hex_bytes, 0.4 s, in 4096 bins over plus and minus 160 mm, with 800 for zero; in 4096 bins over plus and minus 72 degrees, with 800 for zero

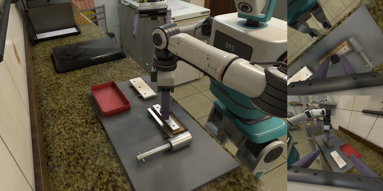R 15 319 910, -12 48 -87, -98 7 18, 128. L 51 468 573, 0 100 0, -8 0 -100, 48. Base. Camera 543, -3 58 82, 100 5 0

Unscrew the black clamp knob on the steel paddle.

8008008008008008000008008008008007FF80CF0C800800800
